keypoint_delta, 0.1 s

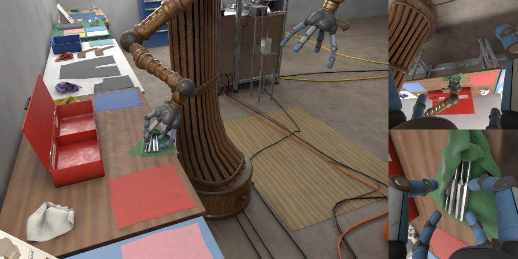R -210 709 1134, -56 82 -11, 71 40 -58, 84, tips 0 -52 179, 53 0 179, 0 52 179, -52 0 179. L 462 358 1215, -34 94 -3, 73 25 -64, 195, tips 0 110 179, 146 0 157, 0 -110 179, -146 0 157. Base. Camera 1599, -2 51 86, 100 3 0

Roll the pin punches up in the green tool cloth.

R495500499501501492497498501t500500500i498499499m500500500r500500500 L500500500t500500500i500500501 B500500500
